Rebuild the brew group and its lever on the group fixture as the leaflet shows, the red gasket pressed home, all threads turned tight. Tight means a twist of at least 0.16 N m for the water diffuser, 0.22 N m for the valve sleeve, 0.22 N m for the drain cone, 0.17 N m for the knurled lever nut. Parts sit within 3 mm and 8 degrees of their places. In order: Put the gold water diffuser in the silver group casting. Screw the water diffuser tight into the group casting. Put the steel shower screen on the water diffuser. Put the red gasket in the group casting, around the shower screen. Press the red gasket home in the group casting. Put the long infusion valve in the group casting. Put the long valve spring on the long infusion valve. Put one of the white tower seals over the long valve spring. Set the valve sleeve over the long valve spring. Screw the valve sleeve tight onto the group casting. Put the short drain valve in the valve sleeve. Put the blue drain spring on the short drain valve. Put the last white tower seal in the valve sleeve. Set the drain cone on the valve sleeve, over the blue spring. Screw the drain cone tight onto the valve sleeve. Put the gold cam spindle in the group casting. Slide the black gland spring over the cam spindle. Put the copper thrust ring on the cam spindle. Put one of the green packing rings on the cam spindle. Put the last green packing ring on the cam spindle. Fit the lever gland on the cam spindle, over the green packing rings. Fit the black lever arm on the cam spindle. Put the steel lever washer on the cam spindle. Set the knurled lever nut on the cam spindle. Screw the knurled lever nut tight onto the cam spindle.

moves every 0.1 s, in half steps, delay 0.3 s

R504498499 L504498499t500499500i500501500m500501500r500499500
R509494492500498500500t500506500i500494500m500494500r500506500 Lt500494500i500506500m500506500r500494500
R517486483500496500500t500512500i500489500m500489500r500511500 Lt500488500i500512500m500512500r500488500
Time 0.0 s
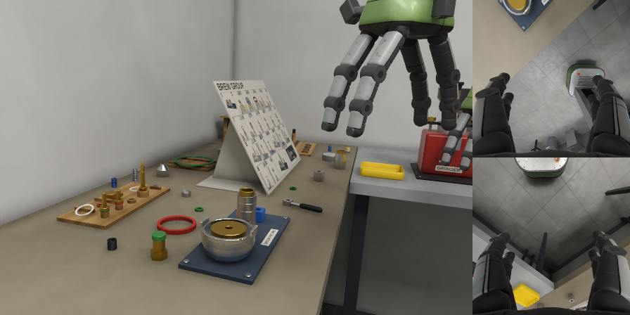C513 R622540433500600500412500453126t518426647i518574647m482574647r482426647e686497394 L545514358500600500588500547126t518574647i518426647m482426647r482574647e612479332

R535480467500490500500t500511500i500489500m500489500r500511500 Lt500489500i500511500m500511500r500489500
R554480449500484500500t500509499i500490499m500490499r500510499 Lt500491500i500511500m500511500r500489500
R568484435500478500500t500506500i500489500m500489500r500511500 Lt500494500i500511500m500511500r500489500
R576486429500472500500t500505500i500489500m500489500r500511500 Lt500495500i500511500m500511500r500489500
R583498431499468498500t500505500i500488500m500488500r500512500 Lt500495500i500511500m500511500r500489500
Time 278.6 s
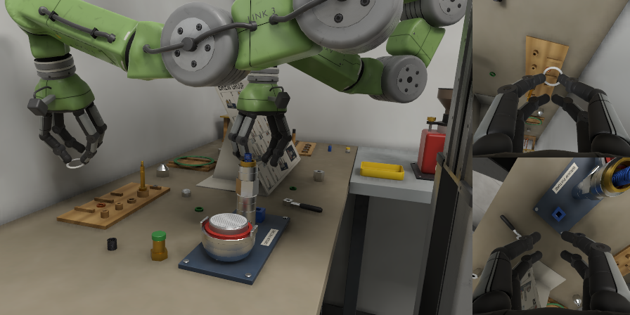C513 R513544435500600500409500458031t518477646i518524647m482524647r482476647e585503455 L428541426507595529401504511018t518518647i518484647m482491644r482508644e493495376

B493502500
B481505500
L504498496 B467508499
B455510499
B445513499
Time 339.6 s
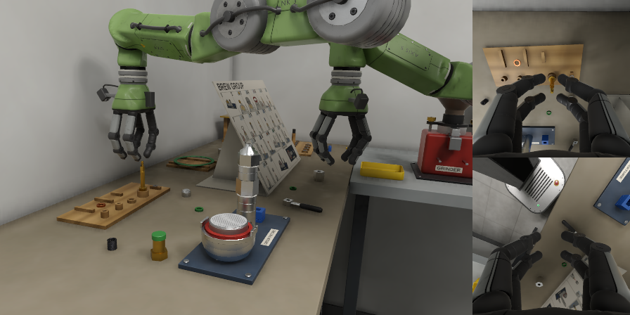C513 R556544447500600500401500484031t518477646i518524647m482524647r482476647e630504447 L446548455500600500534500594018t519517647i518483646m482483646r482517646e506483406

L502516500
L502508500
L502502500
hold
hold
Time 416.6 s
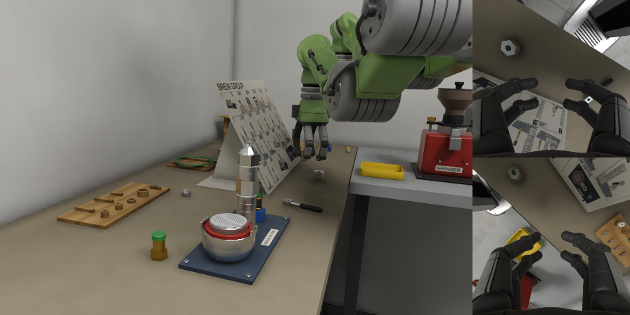C513 R580532540500600500452500588031t518477646i518524647m482524647r482476647e604496472 L549554482500600499506499400037t519527631i518473631m482473631r482527631e552508408

L545528553502524500500
L525528531502512500500
L510520510
hold
hold
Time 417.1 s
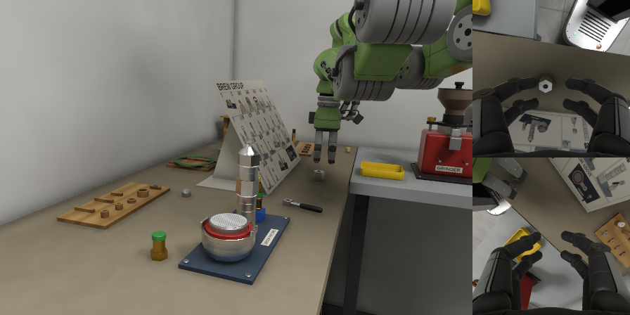C513 R580532540500600500452500588031t518477646i518524647m482524647r482476647e604496471 L563561501500600499476499403037t519527631i518473631m482473631r482527631e558500424

hold
L502510498502500500500
L503522497
L503530495
L501530496
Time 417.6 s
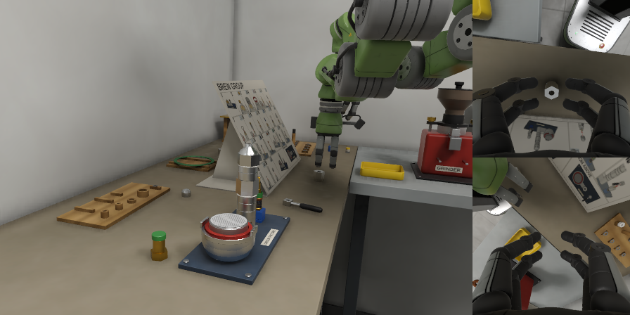C513 R580532540500600500452500588031t518477646i518524647m482524647r482476647e604496471 L564563502500600500474500403037t519527631i518473631m482473631r482527631e559500425

L501528496
L501522496
hold
L500502498
hold
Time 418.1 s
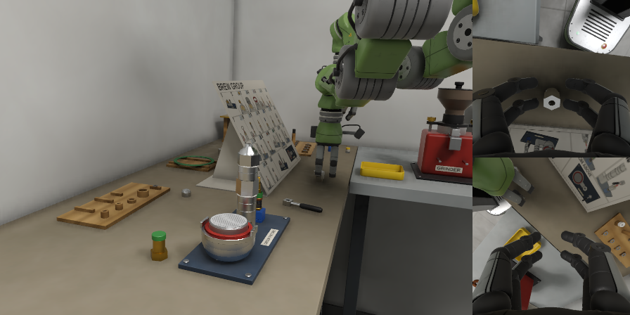C513 R580532540500600500452500588031t518477646i518524647m482524647r482476647e604496471 L565570502500600500474500403037t519527631i518473631m482473631r482527631e559501425

hold
Lt500496500i500503500m500503500r500497500
Lt500493500i500508500m500509500r500491500
Li500510500m500510500r500490500
Lt500497500i500505500m500505500r500495500
Lt500499500i500504500m500501500r500499500
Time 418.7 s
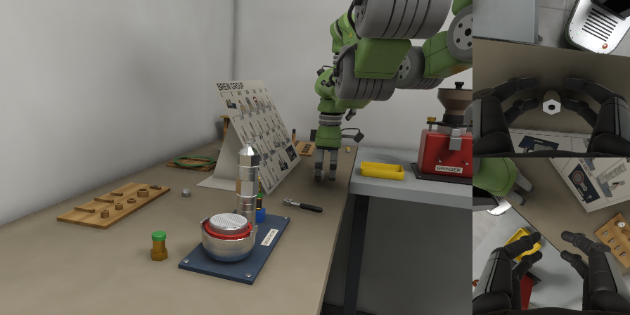C513 R580532540500600500452500588031t518477646i518524647m482524647r482476647e604496471 L564572502500600500474500403037t519527631i518473631m482473631r482527631e559501425

Lt500499500m500500499r500500499
Lt500497500
Lt500501500m500502499r500498499
Lt500499499i500504498m500506498r500494498
Lt500497497i500507496m500509496r500491496
Lt500494497i500509495m500512495r500488495
Lm500511495r500489495
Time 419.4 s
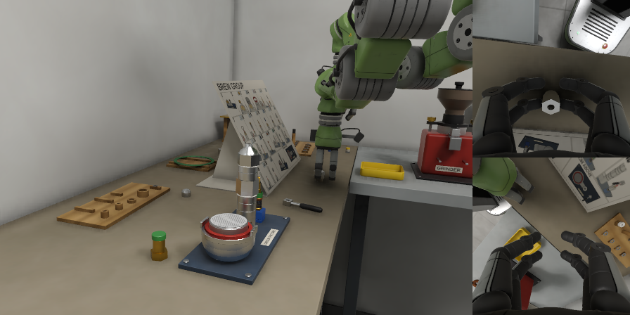C513 R580532540500600500452500588031t518477646i518524647m482524647r482476647e604496471 L564572502500600500474500403019t519519631i518484631m482480631r482520631e559501425

Lt500498499
Li500501500
Lt500502503i500491505m500503500r500497500
Li500491505
Lm500504500r500496500
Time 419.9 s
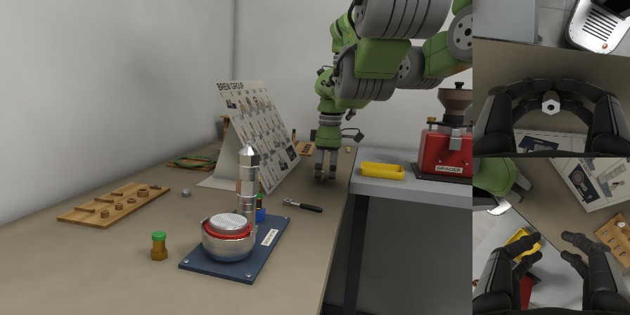C513 R580532540500600500452500588031t518477646i518524647m482524647r482476647e604496471 L564572502500600500474500403005t518514628i518493626m482482630r482518630e559501425

Lm500505499
Lr500495499
L501498496m500506498r500494498
L501494496
L501490496m500507497r500493497
L500482498
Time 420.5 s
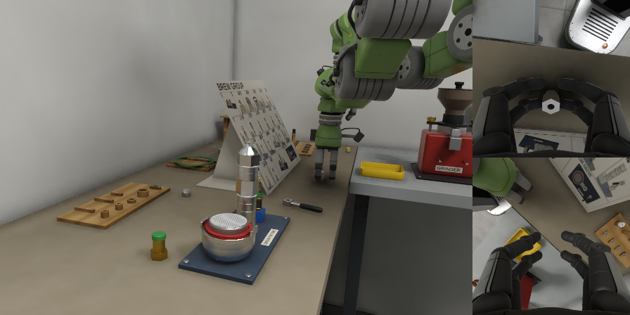C513 R580532540500600500452500588031t518477646i518524647m482524647r482476647e604496471 L564572502500600501474501403015t519516631i518484630m482481632r482519632e559501425

L500480498m500508497r500492497
L500478498
L501480496m500509496r500491496
L501486496
L502492498m500510496
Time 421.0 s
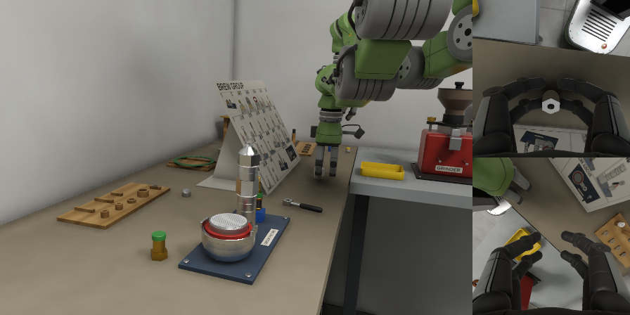C513 R580532540500600500452500588031t518477646i518524647m482524647r482476647e604496471 L565570502500600501474501403015t519516631i518484630m482481632r482519632e559501424

L500496498m500510495r500490495
hold
L499496496500498500500m500511495r500489495
L493488485m500511495r500489494
L485478471500496500500
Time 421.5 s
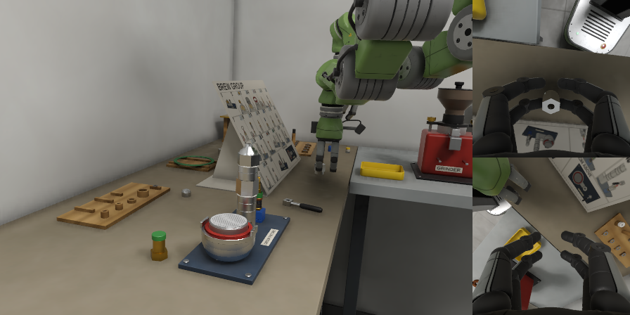C513 R580532540500600500452500588031t518477646i518524647m482524647r482476647e604496471 L565567502500600501474501403015t519516631i518484630m482482632r482519632e559501424

L472470447500490500500m500512494r500488494
L459462429500486500500
L450460417500480500500m500513494r500488494
L445460412498476500500m500513493
L443460412498474500500r500487493
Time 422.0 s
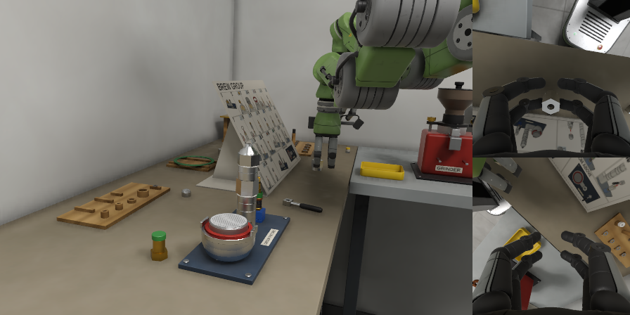C513 R580532540500600500452500588031t518477646i518524647m482524647r482476647e604496471 L560562495500600501479501402015t519516631i518484630m482482632r482518631e557504419

L442460415498472500500m500514493
L438462416498470500500r500486493
L436464416498468498500m500514493
L434464416498468498500
L434464416496468501500m500515492
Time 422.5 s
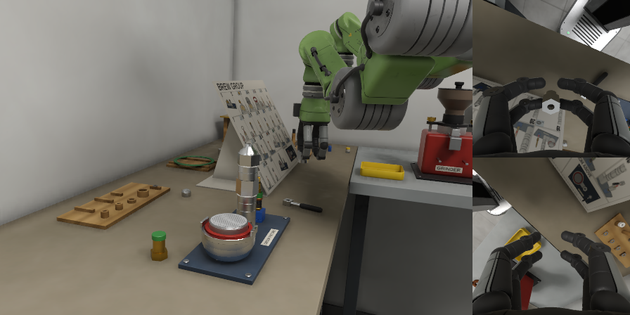C513 R580532540500600500452500588031t518477646i518524647m482524647r482476647e604496472 L546551473501600502501502400015t519516631i518484630m482482631r482518631e552511400

L437470414496470501500r500485492
L442474408498472500500
L447478403498474500500m500516492
L451482402498476500500r500484492
L453488402498478500500
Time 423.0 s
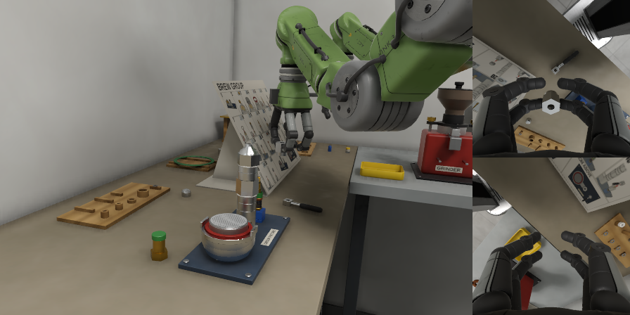C513 R580532540500600500452500588031t518477646i518524647m482524647r482476647e604496472 L530543452501600501528501404015t519516631i518484630m482482631r482518631e549509384

L459494409498482500500
L473508434m500517491r500483491
L485520462
L494518483
Lm500518491r500482491
